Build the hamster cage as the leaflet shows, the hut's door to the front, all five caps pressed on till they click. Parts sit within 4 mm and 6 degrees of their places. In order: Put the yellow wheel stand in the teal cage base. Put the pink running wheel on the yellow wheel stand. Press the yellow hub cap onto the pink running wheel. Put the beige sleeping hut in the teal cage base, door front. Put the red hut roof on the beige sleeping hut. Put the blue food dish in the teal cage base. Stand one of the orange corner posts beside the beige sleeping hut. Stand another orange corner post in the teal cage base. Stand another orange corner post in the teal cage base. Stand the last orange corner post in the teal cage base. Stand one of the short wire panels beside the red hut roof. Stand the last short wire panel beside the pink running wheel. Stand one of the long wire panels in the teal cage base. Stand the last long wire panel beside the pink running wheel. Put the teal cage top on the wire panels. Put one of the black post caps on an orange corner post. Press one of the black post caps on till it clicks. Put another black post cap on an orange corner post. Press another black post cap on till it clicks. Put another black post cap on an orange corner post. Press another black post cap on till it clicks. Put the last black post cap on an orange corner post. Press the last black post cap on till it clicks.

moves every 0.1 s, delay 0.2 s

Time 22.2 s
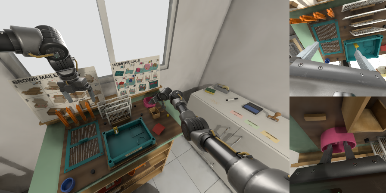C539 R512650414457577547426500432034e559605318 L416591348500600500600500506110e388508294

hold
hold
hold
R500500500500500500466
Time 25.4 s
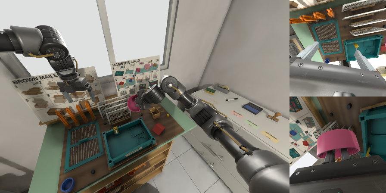C539 R484614367449572546525564427017e571591325 L416591348500600500600500506110e388508294

R472500446516475487500e481455511
R472503447517475487500e473452509
R474511451518474487500e471458506
R477519455519473486500e468476502
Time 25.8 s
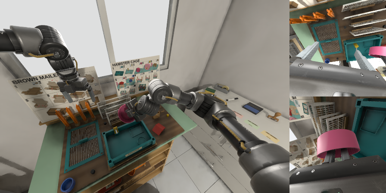C539 R473613346446571545555570454017e568576329 L416591348500600500600500506110e388508294

R482530463520473486500e474503498
R485538471520474486500e481529495
R491543481518476488500e497543492
R495540489515480490500e507543492
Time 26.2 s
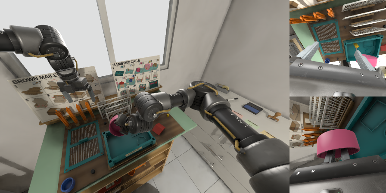C539 R464620329443570544576565495017e557566331 L416591348500600500600500506110e389508294

R499530496511487494500
R500519499507492496500
R501510500
hold
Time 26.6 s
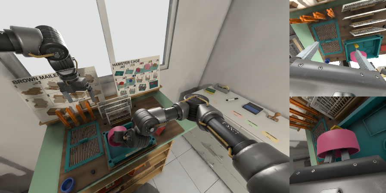C539 R461635323441569543581551529017e556581328 L416591348500600500600500506110e388508294

hold
hold
R496500505501500501500
R493501510
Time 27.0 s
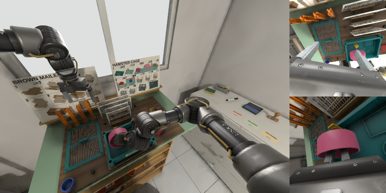C539 R462638324441569543581549533017e558584327 L416591348500600500600500506110e388508294

R493501511
R495500507
R498500504
R499500502
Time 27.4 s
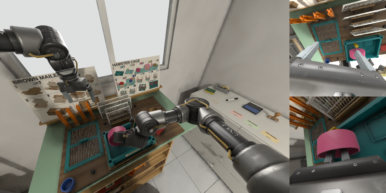C539 R459638327441568544581549533017e558584327 L416591348500600500600500506110e388508294

R499501502
hold
R500503501
R500502500
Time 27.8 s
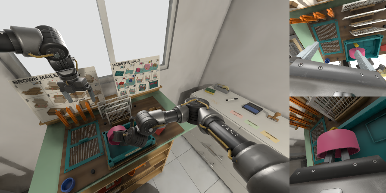C539 R459638328441568544580549533017e558585327 L416591348500600500600500506110e388508294

R500502500
R500501500501499500500
R499501500504499502500
R499501501507500504500
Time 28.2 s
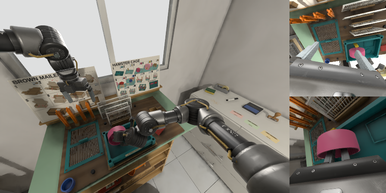C539 R459639328441568544580549533017e558585327 L416591348500600500600500506110e388508294

R498501502508500505500
R499501504508500505500
R499500504507500504500
R499500504506500503500
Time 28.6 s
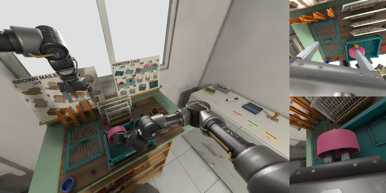C539 R458640329437561549578550538017e561588326 L416591348500600500600500506110e388508294

hold
hold
hold
R498499504
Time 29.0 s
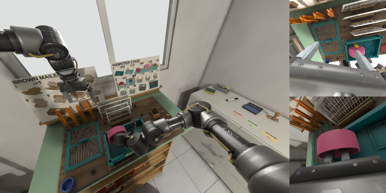C539 R458640330435555553576550541017e563589326 L416591348500600500600500506110e388508294

R496500508
R494500510
R495500509
hold
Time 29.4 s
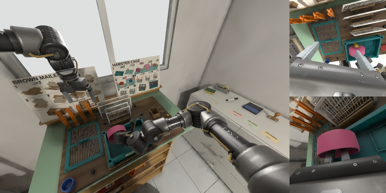C539 R457640332435555553576550541017e563589326 L416591348500600500600500506110e388508294

hold
R500501500
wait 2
R500501500500500500510
hold
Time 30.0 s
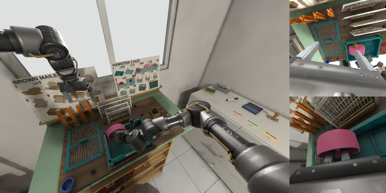C539 R456640334435555553576550541017e562589326 L416591348500600500600500506110e388508294

hold
hold
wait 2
R506494495
R513488489
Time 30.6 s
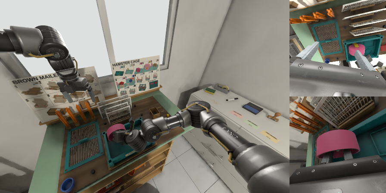C539 R456640334435555553576550541027e562589326 L416591348500600500600500506110e388508294

R523480482
R528476479499501500507
R531477489494503502500
R532479504488505505500e528481504
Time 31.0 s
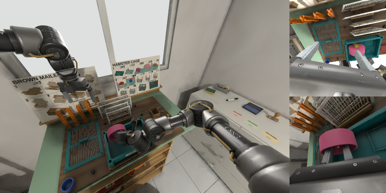C539 R460636330435555553576550541027e566588326 L416591348500600500600500506110e388508294

R537481520481507507500e543471504
R543479528476509508500e553466501
R548479532473511508500e558468495
R550481532473512508500e559471490
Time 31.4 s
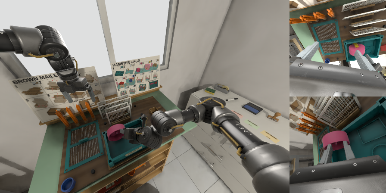C539 R473627330435558549575559530034e577582328 L416591348500600500600500506110e388508294

R551484533472513508500e557477485
R550489533472513507500
R551492534472513506500
R551496534473513505500
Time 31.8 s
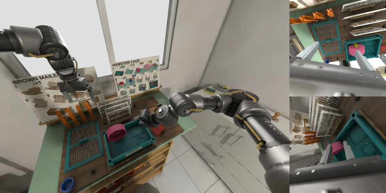C539 R491620342435566536570571495034e599571324 L416591348500600500600500506110e388508294

R551501533473514504500
R551506533472514504500
R550513532472515503500
R548519531472515502500
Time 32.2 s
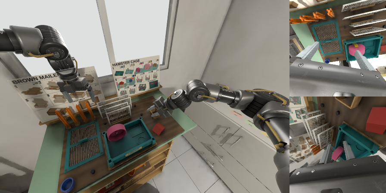C539 R510618355435573522560567457034e613567318 L416591348500600500600500506110e388508294

R546527529472515501500
R543532527472515500500
R541538526473515499500
R538540525474515498500
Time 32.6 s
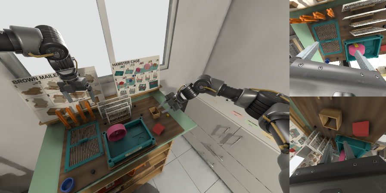C539 R529625367435576507546546424034e616567317 L416591348500600500600500506110e388508294

R535539522476514497500
R529533518479512497500e444499523
R521524514485509497500e449499518
R514513510492505497500
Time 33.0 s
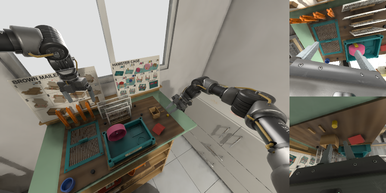C539 R544639377436577492530515406034e603570323 L416591348500600500600500506110e388508294

R507506505497502498500
hold
hold
hold
